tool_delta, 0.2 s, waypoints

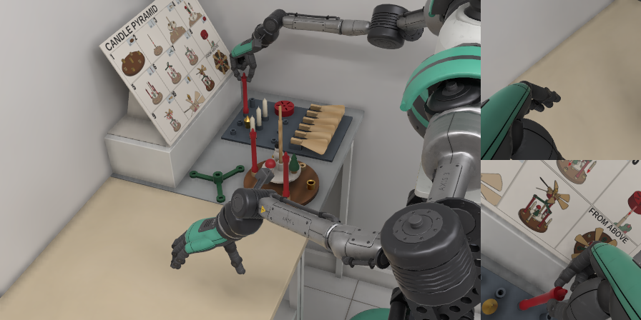R -41 922 1566, 0 100 1, -92 0 40, 7, tips 15 30 124, 15 61 126, 6 43 74, -10 40 66, -22 40 59. L -102 848 754, 1 100 0, 94 -1 -35, 96, tips 15 12 123, 21 -106 124, 4 -106 125, -13 -107 122, -28 -104 102. Base. Camera 1075, -3 62 78, 100 6 0

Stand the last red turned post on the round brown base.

R500500490500500499493t501511497i501491497m500500497r500500497l500500497 L500500500501500500500 B500500500
